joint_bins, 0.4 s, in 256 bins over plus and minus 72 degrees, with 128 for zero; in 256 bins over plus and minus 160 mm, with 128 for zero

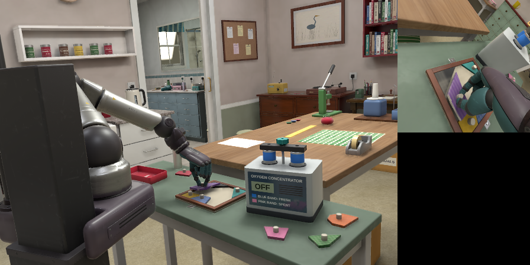R joints -55 64 -67 113 36 33 58, 481 -74 41, 0 0 -100, 17 -98 0, 0, tips 15 36 124, 16 58 125, 7 44 66, -10 41 59, -22 41 54. Torso joints 654. Camera -578 -569 451, 89 41 -19, 41 -91 -8

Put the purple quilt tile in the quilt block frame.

128 129 129 128 129 128 129 0 128 128 128 128 128 128 128 128 128 128 128 128 128 128 128 128
